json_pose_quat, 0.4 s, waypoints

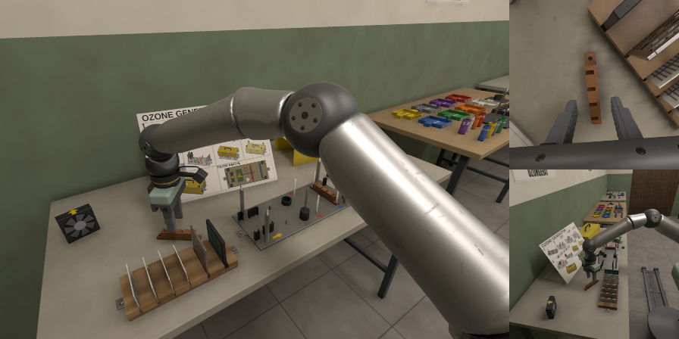R 679 183 63, -1 0 -100, -81 59 1, 41. Base. Camera 137 275 511, 73 -46 -51, -53 -84 -1
{"arm": {"position": [0.679, 0.183, 0.063], "rotation": [0.001, 0.454, -0.891, -0.003], "gripper": 0.041}, "base": [0.000, 0.000, 0.000]}

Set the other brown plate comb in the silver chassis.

{"arm": {"position": [0.679, 0.183, 0.060], "rotation": [0.001, 0.455, -0.891, -0.004]}}
